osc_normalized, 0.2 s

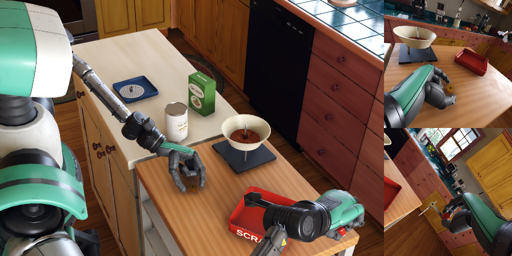R 594 -252 197, 44 0 -90, 78 50 38, 10, tips 15 32 124, 23 58 126, 6 56 125, -10 43 56, -22 41 51. L 407 124 16, 6 -77 -64, -100 -8 0, 22, tips 15 -21 124, 16 -73 126, 7 -43 70, -10 -40 61, -21 -40 56. Base. Camera 136 -771 922, 23 76 -61, 96 -29 0

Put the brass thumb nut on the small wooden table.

[0.000, 0.000, 0.000, 0.000, 0.000, 0.000, 1.00, 0.000, 0.000, 0.000, 0.000, 0.000, 0.000, 0.000, 0.000, 0.000, 0.000, 0.000, 0.000, 0.000, 0.000, 0.000, 0.003, 0.000, 0.090, 0.038, 0.005, -0.011, 0.53, 0.000, 0.000, 0.000, -0.006, 0.001, 0.000, 0.000, -0.001, 0.012, 0.001, -0.005, 0.019, -0.004, -0.003, -0.004, 0.000, 0.000, 0.000]
